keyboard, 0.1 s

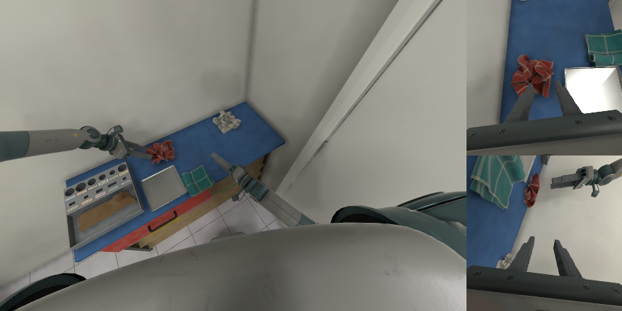R -83 675 405, -74 4 67, -17 -98 -12, 46. L -443 712 457, 39 87 30, 63 -1 -78, 49. Base. Head -12 58. Camera 1608, 0 85 53, 100 0 0

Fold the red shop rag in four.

R> d1 i3 l3 L> f2
